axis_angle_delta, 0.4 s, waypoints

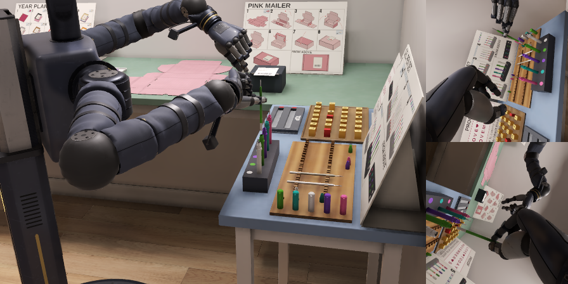R 412 -296 213, 95 9 -30, -8 100 5, 0, tips 15 39 125, 16 55 126, 6 44 67, -10 42 60, -22 40 54. L 491 -79 227, 43 -22 -87, 3 97 -23, 9, tips 15 -30 124, 15 -63 125, 6 -44 74, -10 -40 66, -21 -39 60. Base. Camera -205 -1308 615, 40 83 -39, 89 -45 -5

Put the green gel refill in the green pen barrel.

right position: -0.1 -0.2 -0.4; rotation: -0.48 0.52 -0.71 0.7; thumb: 0.1 0.7 -0.2; index: 0.1 -0.6 -0.2; middle: 0.0 0.0 0.1; ring: 0.0 0.0 0.0; little: 0.1 0.0 0.1
left position: 0.0 0.0 0.0; thumb: 0.0 0.0 0.0; index: 0.0 -0.1 0.0; middle: 0.0 0.0 0.0; ring: 0.0 0.0 -0.1; little: 0.1 0.0 -0.1
base: 0.0 0.0 0.0
